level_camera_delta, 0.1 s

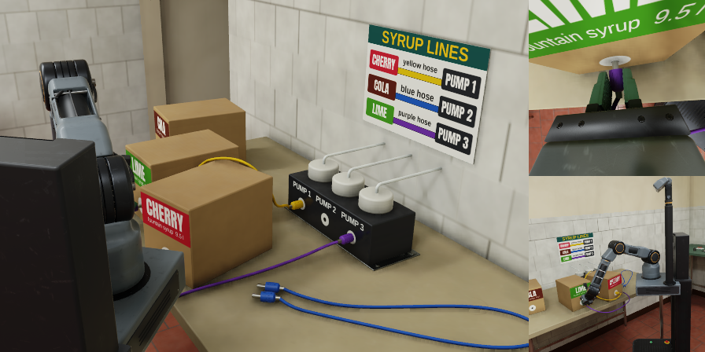R -365 689 1427, 61 69 39, 54 1 -84, 20. Base. Camera 751, 0 39 92, 100 0 0

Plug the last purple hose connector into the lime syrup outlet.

R506500505500500500480 B500500500
